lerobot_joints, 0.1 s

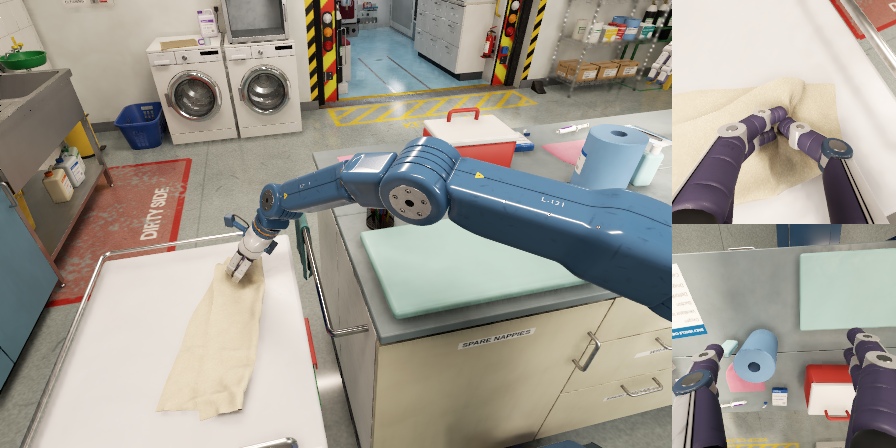R joints 162 0 76 0 -85 -90, 546 -225 422, 0 0 -100, 0 100 0, 126, tips 0 -75 146, 12 74 147, -12 74 147. L joints 108 49 44 -47 -33 135, 563 782 63, 19 53 -83, 89 -45 -8, 0, tips 0 3 145, 12 -5 148, -12 -14 145. Torso joints 783. Camera -136 678 676, 79 -15 -59, -21 -98 -3
{"right_j1.pos": 161.9, "right_j2.pos": 0.0, "right_j3.pos": 76.4, "right_j4.pos": 0.0, "right_j5.pos": -84.6, "right_j6.pos": -90.0, "right_grip.pos": 100, "right_thumb_x.pos": 0.0, "right_thumb_y.pos": -74.9, "right_thumb_z.pos": 145.6, "right_index_x.pos": 11.5, "right_index_y.pos": 73.6, "right_index_z.pos": 146.7, "right_middle_x.pos": -11.5, "right_middle_y.pos": 73.6, "right_middle_z.pos": 146.7, "left_j1.pos": 108.3, "left_j2.pos": 49.2, "left_j3.pos": 43.5, "left_j4.pos": -46.7, "left_j5.pos": -32.7, "left_j6.pos": 134.5, "left_grip.pos": 0, "left_thumb_x.pos": 0.0, "left_thumb_y.pos": 2.9, "left_thumb_z.pos": 145.0, "left_index_x.pos": 11.5, "left_index_y.pos": -5.3, "left_index_z.pos": 148.3, "left_middle_x.pos": -11.5, "left_middle_y.pos": -14.2, "left_middle_z.pos": 144.7, "t1.pos": 782.6}

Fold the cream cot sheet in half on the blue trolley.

{"right_j1.pos": 161.9, "right_j2.pos": 0.1, "right_j3.pos": 76.4, "right_j4.pos": -0.1, "right_j5.pos": -84.6, "right_j6.pos": -90.0, "right_grip.pos": 100, "right_thumb_x.pos": 0.0, "right_thumb_y.pos": -74.9, "right_thumb_z.pos": 145.6, "right_index_x.pos": 11.5, "right_index_y.pos": 73.6, "right_index_z.pos": 146.8, "right_middle_x.pos": -11.5, "right_middle_y.pos": 73.6, "right_middle_z.pos": 146.8, "left_j1.pos": 108.4, "left_j2.pos": 49.2, "left_j3.pos": 44.0, "left_j4.pos": -47.4, "left_j5.pos": -32.5, "left_j6.pos": 134.9, "left_grip.pos": 0, "left_thumb_x.pos": 0.0, "left_thumb_y.pos": -3.8, "left_thumb_z.pos": 141.9, "left_index_x.pos": 11.5, "left_index_y.pos": 5.7, "left_index_z.pos": 143.5, "left_middle_x.pos": -11.5, "left_middle_y.pos": -14.2, "left_middle_z.pos": 145.2, "t1.pos": 782.7}
